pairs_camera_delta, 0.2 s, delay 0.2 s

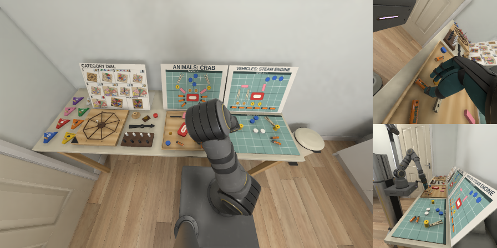R 95 109 715, 0 56 83, -100 -7 5, 24, tips 12 21 105, 17 58 105, 4 57 105. Base. Camera 700, 0 -56 -83

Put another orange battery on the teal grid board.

position x=-1 y=+15 z=+24 rotation rx=+0.1 ry=+0.3 rz=+0.3 grip=+1 thumb thumb_x=+0 thumb_y=+0 thumb_z=+0 index index_x=+0 index_y=+0 index_z=+0 middle middle_x=+0 middle_y=+0 middle_z=+0
